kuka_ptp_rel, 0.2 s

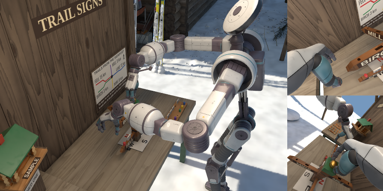R joints 93 8 -85 86 91 -56 -15, 602 304 364, 0 2 -100, 0 100 2, 7, tips 10 38 153, 35 76 155, 9 55 87. L joints 28 80 -24 103 65 -52 23, 628 563 284, 0 1 -100, -100 -1 0, 74, tips 21 -11 153, 30 -105 154, 6 -105 155. Torso joints 552. Base. Camera -112 1559 1347, 38 -74 -56, -90 -43 -3

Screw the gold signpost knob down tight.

R: GRIP(0.0)
R: SET_thumb({thumb_x 3.3, thumb_y -0.3, thumb_z -1.2})
R: SET_index({index_x -2.9, index_y 0.4, index_z 0.0})
L: GRIP(74.0)
